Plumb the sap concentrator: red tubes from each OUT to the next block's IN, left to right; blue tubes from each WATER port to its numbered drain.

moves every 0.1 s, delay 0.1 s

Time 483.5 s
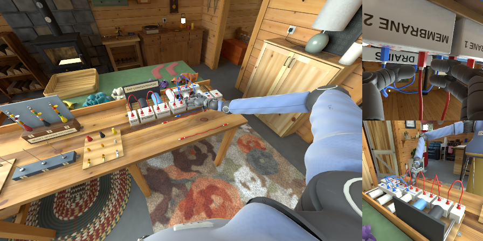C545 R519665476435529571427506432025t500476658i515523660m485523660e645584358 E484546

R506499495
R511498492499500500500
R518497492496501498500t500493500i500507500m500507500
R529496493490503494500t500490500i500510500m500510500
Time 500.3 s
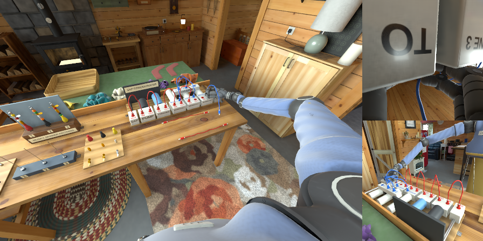C545 R561666506419514557441495419001t500488660i515514661m485507659e637599363 E484546

R501502502e516480495
R501500502e515479497
hold
hold
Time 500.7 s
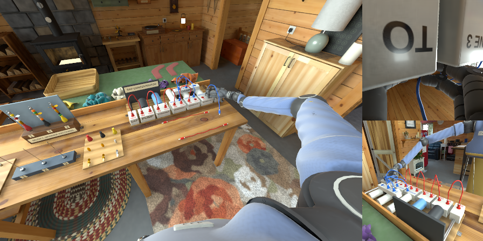C545 R561665504419514557442494419001t500488660i515515661m485507659e637596361 E484546

hold
R500498501t500520484i500480489m500488492
Rt500508491i500491493m500498496
R500498500t500494497i500503497m500511500
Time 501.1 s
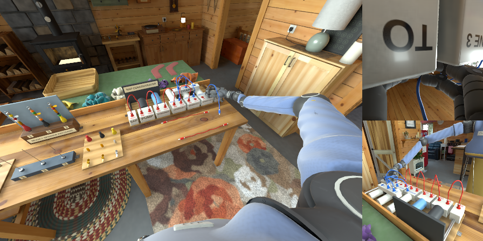C545 R560665503419515557441494419001t500488660i515515662m485508659e638595359 E484546

R501498500t500488500i500508499m500514501
R505498498t500488501i500509500m500514502
R508500495t500492501
R516500490t500498499i500502500m500503500
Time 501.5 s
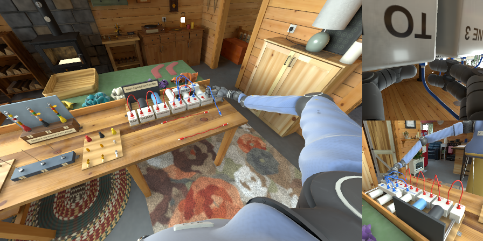C545 R561664502419514557441494419023t500476660i515522660m485522660e639593358 E484546

R524501486
R535501479m500499500
R541501472499500500500m500499500
R541501464496502496500
